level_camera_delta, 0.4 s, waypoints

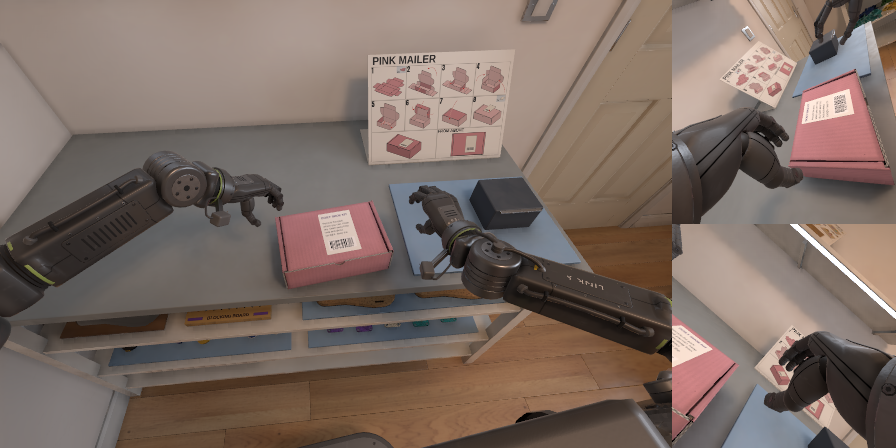R 165 469 414, -18 78 60, -19 -62 76, 41, tips 12 12 105, 17 65 105, 3 66 105, -10 66 102, -23 68 92. L -139 470 415, 14 99 6, -68 14 -72, 40, tips 12 -13 104, 17 -66 105, 3 -66 105, -11 -66 102, -23 -68 92. Base. Head -11 50. Camera 622, 0 77 64, 100 0 0

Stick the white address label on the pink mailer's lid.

R502500501500500500499t500501500r500500500l500500500 L498500499499500500499t500500499i500500500m500499501r500500500l500500500 B500500500
